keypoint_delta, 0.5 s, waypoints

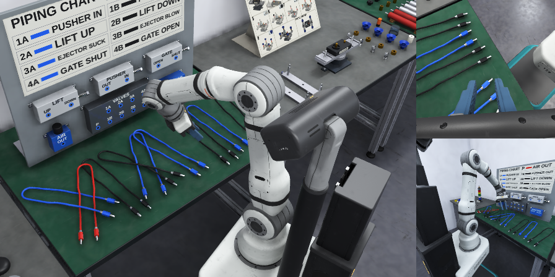R 8 1053 1119, 54 82 18, 31 0 -95, 28. Base. Camera 1222, 3 69 72, 100 -4 0

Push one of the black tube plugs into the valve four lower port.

R548560562519507416457507417 B500500500
